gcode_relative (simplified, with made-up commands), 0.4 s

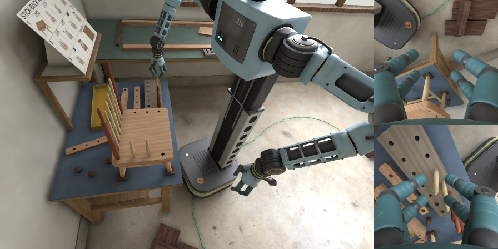R 232 -498 809, 0 0 -100, -70 71 0, 26, tips 19 -21 131, 19 21 131, -19 21 131, -19 -21 131. L 197 380 864, 15 -15 -98, 71 71 0, 50, tips 19 33 131, 19 -33 131, -19 -33 131, -19 33 131. Base. Camera 580 531 1595, -33 -54 -77, -90 43 9

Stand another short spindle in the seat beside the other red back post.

T1 G91 G1 X0.5 Y2.0 Z-0.3 A0.0 B0.0 C0.0 S25.7
T2 G91 G1 X0.0 Y0.0 Z0.0 A0.0 B0.0 C0.0 S49.5
